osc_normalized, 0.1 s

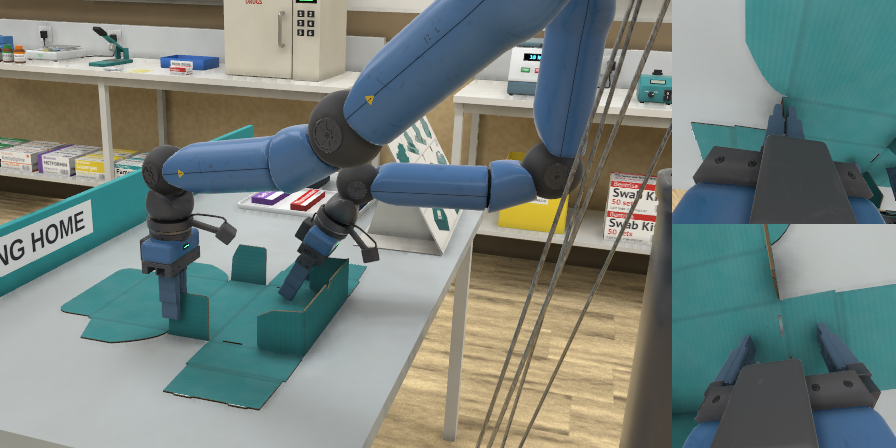R 499 -157 20, 48 0 -88, -1 -100 0, 90. L 625 72 44, 0 0 -100, -2 -100 0, 7. Base. Camera 85 1049 546, 26 -91 -31, -96 -28 2

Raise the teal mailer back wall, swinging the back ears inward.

[0.000, 0.000, 0.000, 0.000, 0.000, 0.000, -0.91, -0.032, 0.001, 0.031, 0.000, 0.000, 0.000, 0.89, 0.000, 0.000, 0.000]
